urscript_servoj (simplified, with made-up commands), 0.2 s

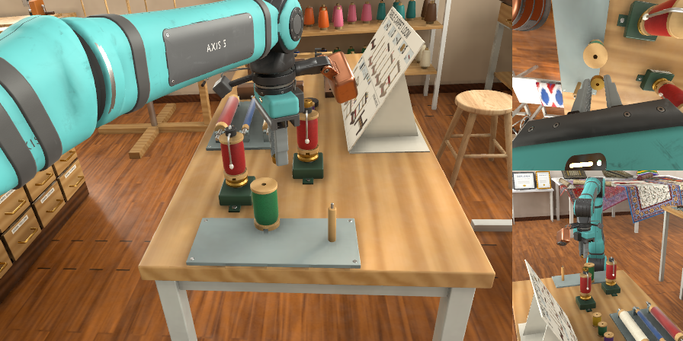R joints 7 13 82 0 84 48, 789 -96 155, 0 -1 -100, 82 57 0, 23. Camera 163 -327 512, 79 35 -50, 36 -93 -8
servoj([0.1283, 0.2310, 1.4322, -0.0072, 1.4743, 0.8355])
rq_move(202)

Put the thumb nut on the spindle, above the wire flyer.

servoj([0.0854, 0.2576, 1.3657, 0.0028, 1.5125, 0.6851])
rq_move(254)
